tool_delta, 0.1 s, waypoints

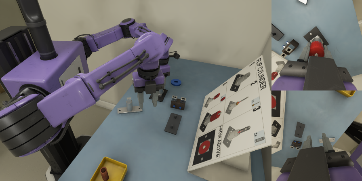R 31 412 443, 0 100 0, -99 0 -16, 38. L 105 503 677, 0 100 0, -31 0 95, 44. Base. Camera 574, -2 62 78, 100 3 0

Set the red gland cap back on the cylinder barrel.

R500500500500500500500 L501500501500500550490 B500500500
